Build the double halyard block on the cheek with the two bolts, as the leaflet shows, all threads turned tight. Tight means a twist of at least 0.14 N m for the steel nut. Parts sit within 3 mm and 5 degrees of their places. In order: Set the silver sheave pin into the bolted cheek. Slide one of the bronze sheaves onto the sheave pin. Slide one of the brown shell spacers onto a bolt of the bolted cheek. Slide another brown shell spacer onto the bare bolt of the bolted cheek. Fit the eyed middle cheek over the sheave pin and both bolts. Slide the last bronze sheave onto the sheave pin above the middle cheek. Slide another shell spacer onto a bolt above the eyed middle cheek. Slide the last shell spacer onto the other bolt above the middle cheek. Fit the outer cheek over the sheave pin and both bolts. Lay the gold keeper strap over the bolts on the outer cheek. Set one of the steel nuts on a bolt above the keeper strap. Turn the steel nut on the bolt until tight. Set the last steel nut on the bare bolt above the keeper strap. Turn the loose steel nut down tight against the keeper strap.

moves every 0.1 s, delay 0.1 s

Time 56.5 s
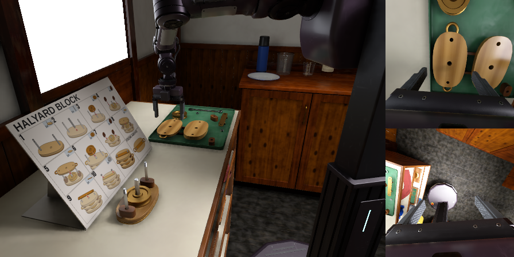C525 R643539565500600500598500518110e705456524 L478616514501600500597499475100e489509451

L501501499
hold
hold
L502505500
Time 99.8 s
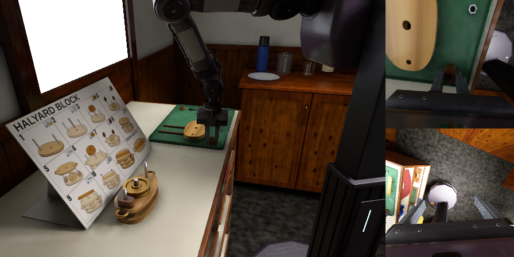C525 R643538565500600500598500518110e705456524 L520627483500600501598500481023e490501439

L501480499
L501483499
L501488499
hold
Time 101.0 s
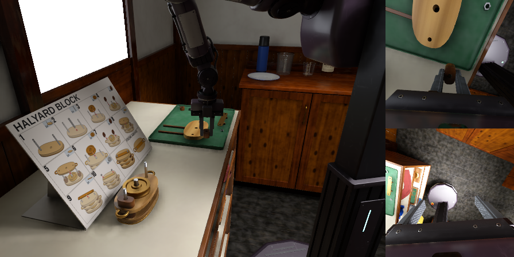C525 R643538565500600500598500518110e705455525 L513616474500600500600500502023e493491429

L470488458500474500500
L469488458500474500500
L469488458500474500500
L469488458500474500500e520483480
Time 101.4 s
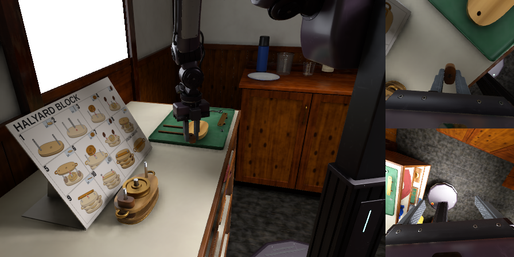C525 R643538565500600500598500518110e704456524 L497610453500600500589500545023e504475415

L470489458500474500500e519488480
L470489457500474500500
L470488457500474500500
L469488458500474500500
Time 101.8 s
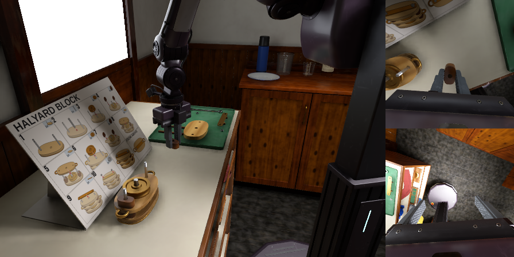C525 R643538565500600500598500518110e704456525 L484605434500600500564500577023e512471407

L469488459500474500500
L472489461500476500500
L476492466500479500500
L484499477499486500500
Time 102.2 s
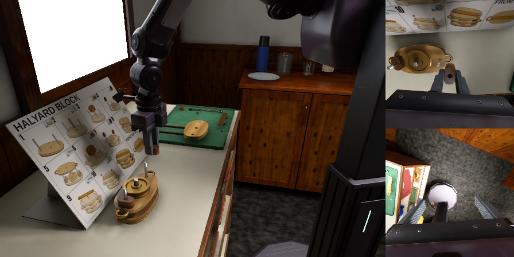C525 R643538565500600500598500518110e704456525 L472601419500600501536499593023e515470404

L493506488499493501500
L498506496
L500501499
L502499499500500500500
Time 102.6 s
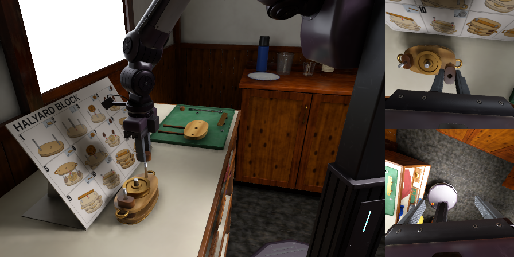C525 R643538565500600500598500518110e704456525 L468603414500600500526500597023e514473403

L502499499
hold
L502504499
L503508499500501500500
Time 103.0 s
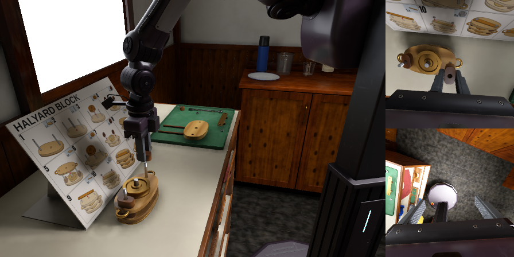C525 R643538565500600500598500518110e704456525 L469604414500600500526500597023e514473403

L503508500
L502507500
L501510499
L501515499
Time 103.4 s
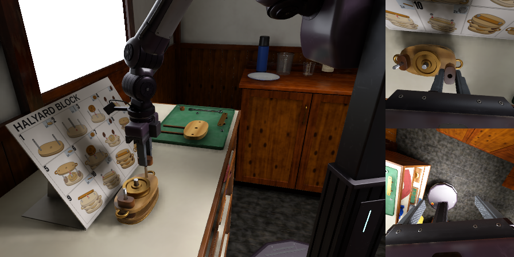C525 R643538565500600500598500518110e704456525 L469608415500600500527500596023e512476404

L501521499
L501523499500500500500
L501518499
L501511499
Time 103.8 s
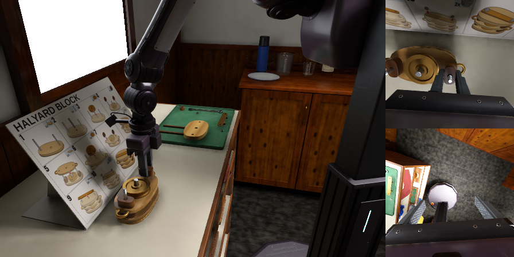C525 R642538565500600500598500518110e704456525 L469617415500600500527500596023e508482406

L501504499
hold
hold
hold
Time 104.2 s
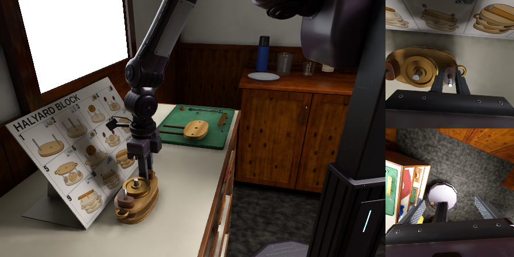C525 R643538565500600500598500518110e704456525 L469618415500600500527500596023e508483406

L501500499500500500510
L501500499500500500504
hold
hold
hold
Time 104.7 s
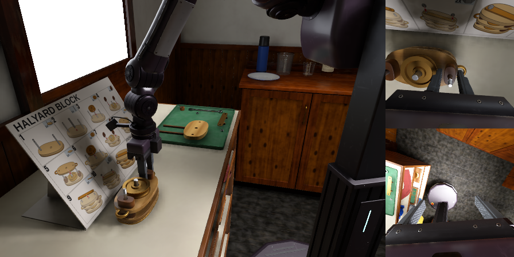C525 R643538565500600500598500518110e704456525 L469618414500600500527500596028e508483406

hold
L502497500
L502489500
L501478499
L502464499
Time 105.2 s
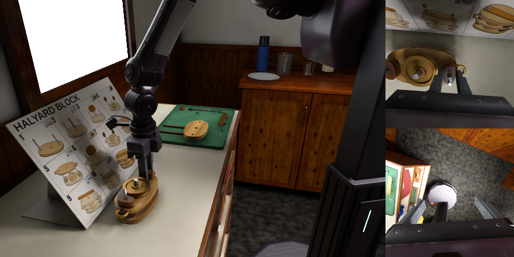C525 R643538565500600500598500518110e704456525 L469615415500600500527500596027e510480405

L503456503500502500500
L508468517500509500500
L513486530501515500500
L516499537500517499500
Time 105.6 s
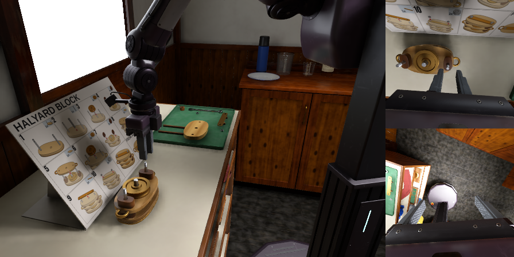C525 R643538565500600500598500518110e704456525 L471601420499600500535500594027e515470405

L516504538500518499500
L516506538500519500500
L516505537500519500540
L517504537501518500540e488508510
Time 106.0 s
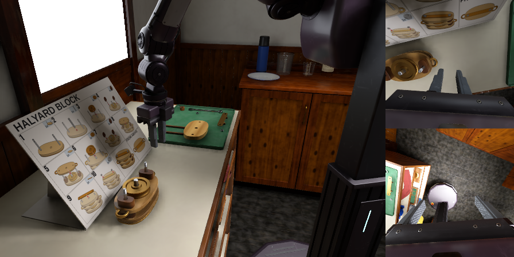C525 R642538565500600500598500518110e704456525 L477602435500600500557500582027e511470408

L517504537501518500540e488510509
L517505538500518501540
L516506538500518501540
L516506538500518500540
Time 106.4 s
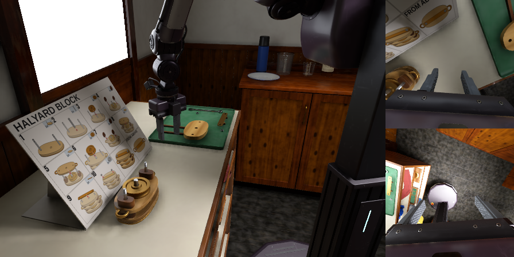C525 R643538565500600500598500518110e704456524 L485605454500600500580500560065e504475415

L516505537500518500528
L517504537500518500500
L517504537500518500500
L516505537500519500500
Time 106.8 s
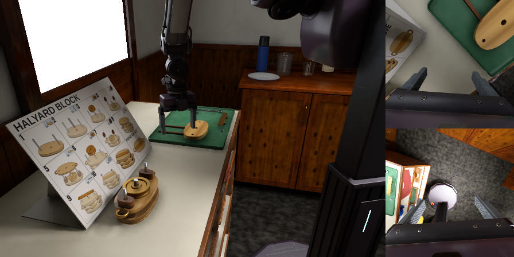C525 R643538565500600500598500518110e705456524 L491608471500600500593500536100e497482423

L516505537501519500500
L516505537501518500500
L516505537500518500500
L516505538500518500500
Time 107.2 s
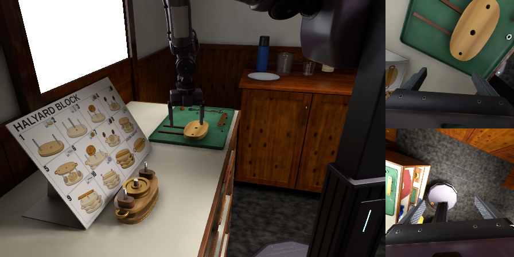C525 R643538565500600500598500518110e705456524 L498610488500600501600500508100e492493433

L516505537500518501500
L515505534500517501500
L513505530500514500500
L509507519500509500500
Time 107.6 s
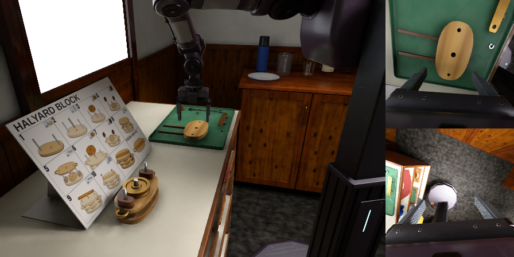C525 R643538565500600500598500518110e705456524 L504613504500600500598500481100e489504444

L505510508500504500500
L502507501
hold
hold
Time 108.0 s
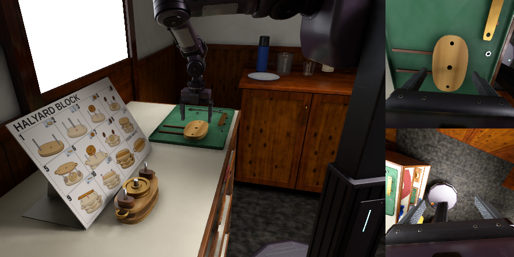C525 R643538565500600500598500518110e705456524 L506616508501600500597499476100e489507447

hold
L502506500
L502514500500501501500
L501519499
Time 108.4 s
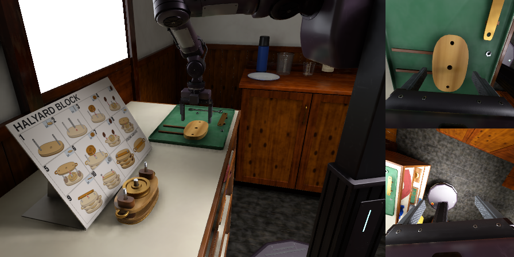C525 R643538565500600500598500518110e705456524 L506618508500600500597500475100e489508448

L501519499
L501516499501500500500
L501511499
hold
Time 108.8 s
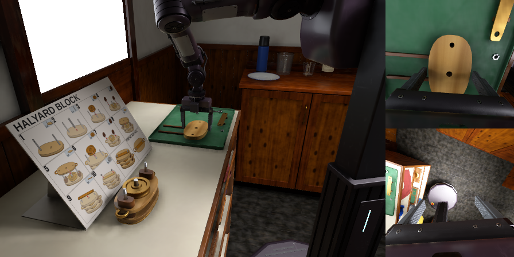C525 R643538565500600500598500518110e705456524 L506626508500600500597500475100e489511450

L501500499
L501499499500500500460
L501499499500500500460
L501499500500500500460
hold
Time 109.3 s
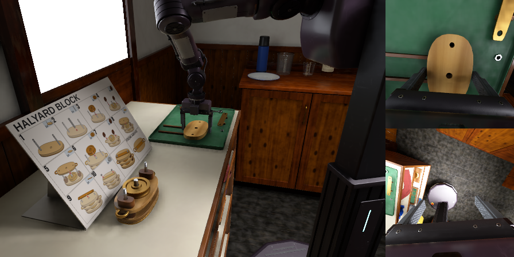C525 R643538565500600500598500518110e705456524 L506627508500600500597500475099e489512451

L501499499500500500460
L501499499500500500490
L501498499500500500490
L501494499500500500490
L501489499
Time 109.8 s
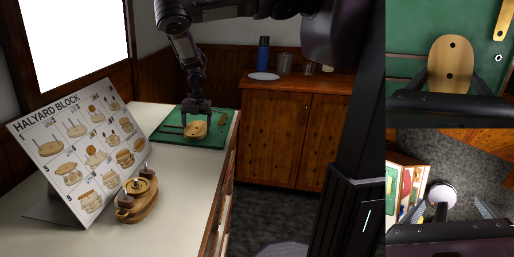C525 R643538565500600500598500518110e705456524 L506627508500600500597500475091e489512451

L501483499
L501478499
L501479499
L501484499
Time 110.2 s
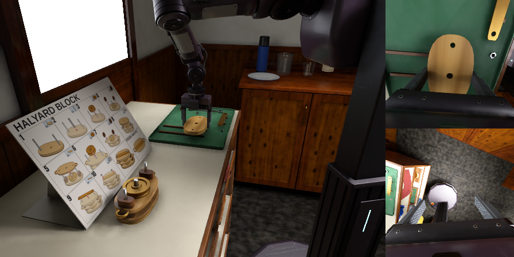C525 R643538565500600500598500518110e705456524 L506619508500600500597500475091e489508448

hold
L501497500
hold
hold
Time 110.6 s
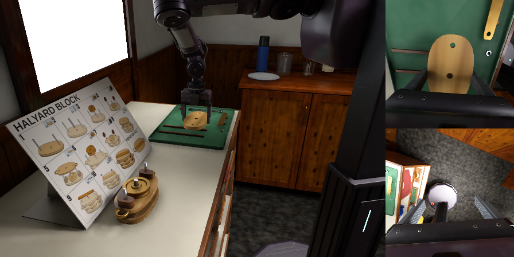C525 R643538565500600500598500518110e705456524 L506617508500600500597500475091e489507447

L500497489
L498495477
L496493463
L494491453
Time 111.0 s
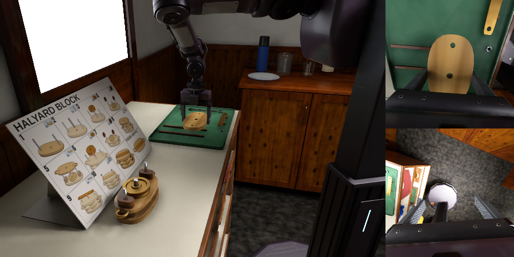C525 R643538565500600500598500518110e705456524 L505616501500600500597500475091e489501441

L494491448e509468468
L494491448e512468469
L494491449e515468471
L493491448
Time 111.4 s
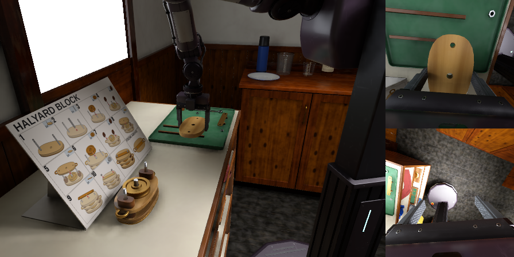C525 R643538565500600500598500518110e705456524 L502612482500600501597500475091e493489430

L493491448
L493491447
L493491447
L494491448
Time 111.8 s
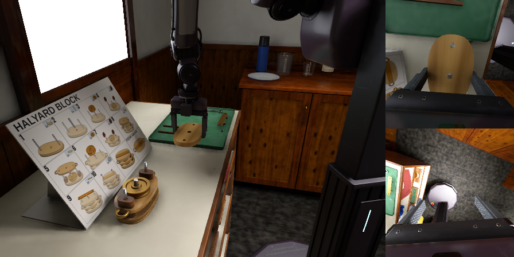C525 R643538565500600500598500518110e705456524 L498609456500600500597500475091e504471419

L494491448
L493491448e518482489
L493491448
L493491447
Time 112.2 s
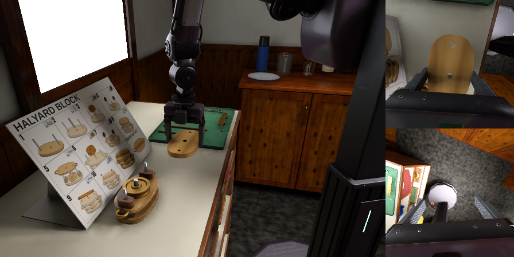C525 R643538565500600500598500518110e704456524 L495605436500600500597500474091e510464415

L493491447
L494491448e504491504
L494491448e500494505
L494491451
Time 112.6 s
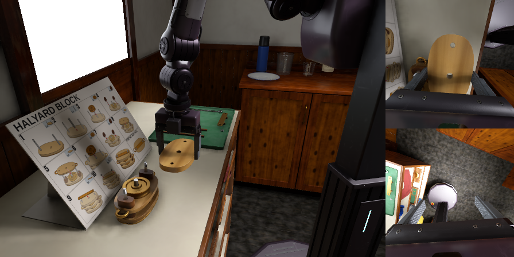C525 R643538565500600500598500518110e704456525 L492602413500600501597500475091e514459414

L495495462
L497499475
L500500487
L501499496
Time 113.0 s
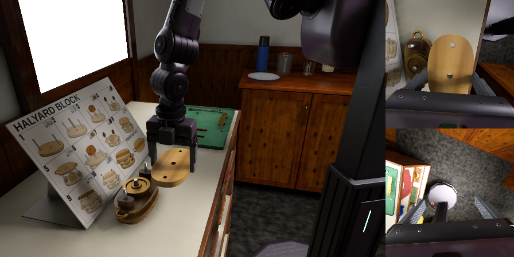C525 R643538565500600500598500518110e704456525 L489600396500600500597500475091e515460413

hold
hold
L492500501
L481501502
